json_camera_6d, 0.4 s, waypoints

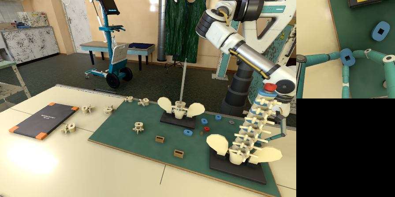R 502 177 654, 1 85 52, -49 -45 75, 29, tips 0 -19 199, 21 12 200, -17 10 199. Base. Camera 1253, -1 -86 -52
{"arm": {"position": [0.502, 0.177, 0.654], "rotation": [-0.873, 0.260, -0.412, -0.487, -0.451, 0.748], "gripper": 0.029, "thumb": [0.000, -0.019, 0.199], "index": [0.021, 0.012, 0.200], "middle": [-0.017, 0.010, 0.199]}, "base": [0.000, 0.000, 0.000]}

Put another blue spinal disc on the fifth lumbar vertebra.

{"arm": {"position": [0.441, 0.088, 0.642], "rotation": [-0.988, 0.098, -0.120, -0.154, -0.516, 0.843], "gripper": 0.014, "thumb": [0.000, -0.010, 0.196], "index": [0.005, 0.001, 0.194], "middle": [-0.004, 0.007, 0.195]}, "base": [0.000, 0.000, 0.000]}
